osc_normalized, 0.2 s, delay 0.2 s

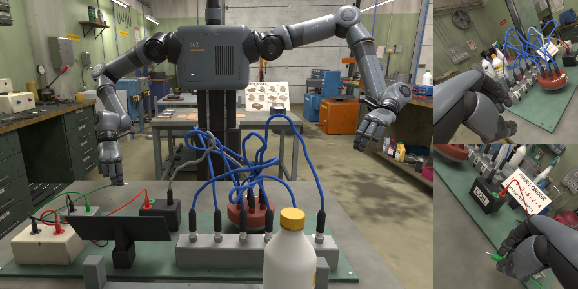R 410 -300 89, 8 5 -100, 92 39 9, 4, tips 16 37 124, 24 58 125, 6 57 125, -13 41 61. L 420 470 222, 17 -39 -90, -82 45 -35, 24, tips 16 -27 124, 25 -67 125, 6 -67 125, -13 -41 66. Base. Camera 1281 106 473, -96 -8 -28, -8 100 -1

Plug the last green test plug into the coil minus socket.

[0.066, -0.009, 0.114, -0.058, -0.137, 0.165, 1.00, 0.000, 0.000, 0.000, 0.000, 0.000, 0.000, 0.000, 0.000, 0.000, 0.000, 0.000, 0.000, 0.000, 0.000, 0.000, 0.000, 0.000, 0.000, 0.51, 0.000, 0.000, 0.000, 0.000, 0.000, 0.000, 0.000, 0.000, 0.000, 0.000, 0.000, 0.000, 0.000, 0.000, 0.000]
